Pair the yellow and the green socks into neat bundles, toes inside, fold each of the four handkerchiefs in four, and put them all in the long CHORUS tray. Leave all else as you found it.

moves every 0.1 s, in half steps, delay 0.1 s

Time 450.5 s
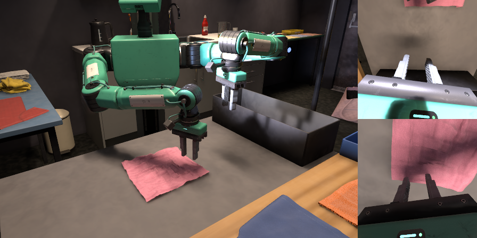C523 R505616447500600499416501554035e420572486 L541580464500600501456500590036e598539536

R453488522500468500500 L496516466500468500500
R455490522500468500500 L490516467500466500500
R455492522500468500500 L489516470500466500500
R461494521500470500500 L485516472500466498500
R465498518500470500500 L483516475500466498500
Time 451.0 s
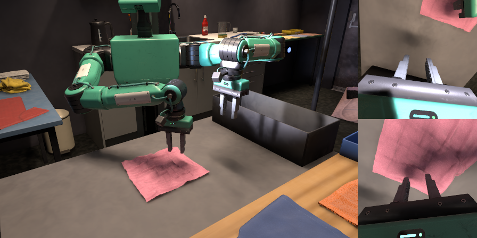C523 R493613452500600499404501527035e406573483 L540585455500600500431500572036e593539531

R467500518502470500500 L477518476500466500500
R467500518502472500500 L475520474498466500500
R469500518500472500500 L469522473498468500500e470504467
R469500518500472500500 L465524472500468500500e468504467
R469500518500474500500 L462524468500466500500e463506464
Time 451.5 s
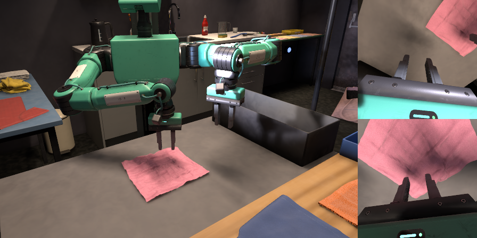C523 R485613456500600499400500501035e396574483 L534590448500600500412500548036e588540524

R468502516500474500500 L460526469500466500500e461510462
R472502515500472500500 L460526469498466500500e461512464
R474502515500472500500 L460528469498466500500e459512465
R478502514500472500500 L460526469500468500500
R480502512500472500500 L458524471500468500500
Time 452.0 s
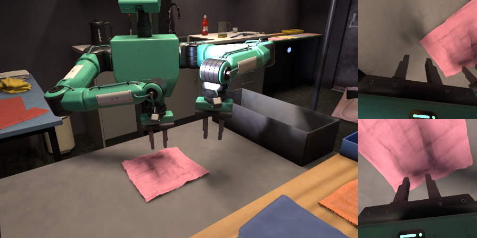C523 R478614460500600499403500477035e389575483 L525598440500600500402500519036e578542516

R485502509500474500500 L461524474500466500500
R489502508500476500500 L463526476500466500500
R491502506500480500500 L461528474498466500500
R493502505500488500500e496492499 L455532475498466500500
R495502505500492500500e498492498 L451534478500466500500
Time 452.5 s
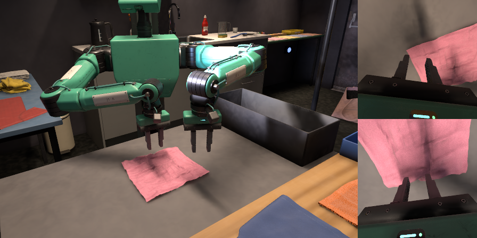C523 R474615462500600500410500456035e385576483 L515605432500600500401500489036e568545508

R495502505500492500500e498500500 L452532480500466500500
R495502505500492500500 L452530484500466500500
R496502503500492500500 L453530488500468500500
R498502502500492500500 L458528491500472500500
R498500502500494500500 L464522494498474500500
